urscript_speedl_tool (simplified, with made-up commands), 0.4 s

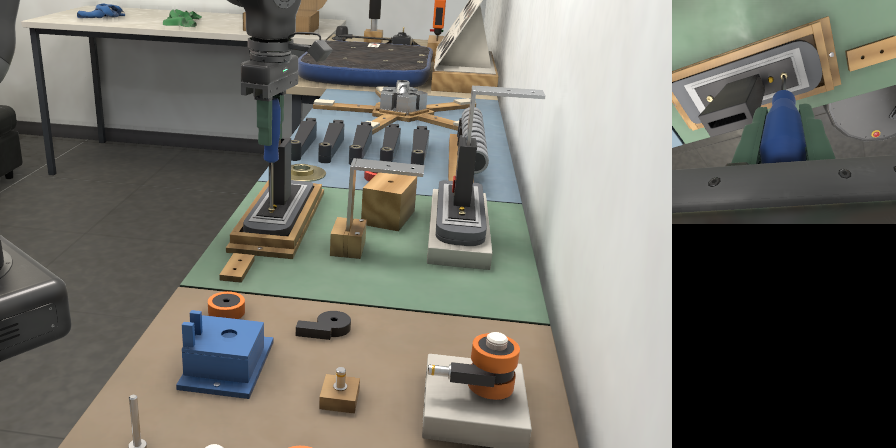R -94 331 1123, 0 100 0, -37 0 -93, 27. Base. Camera 1267, 1 40 92, 100 -3 0

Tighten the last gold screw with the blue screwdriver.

speedl(in_tool([-0.001, -0.002, 0.000, 0.00, 0.00, 2.05]), a=5)
rq_move(255)
set_base([0.000, 0.000, 0.000])
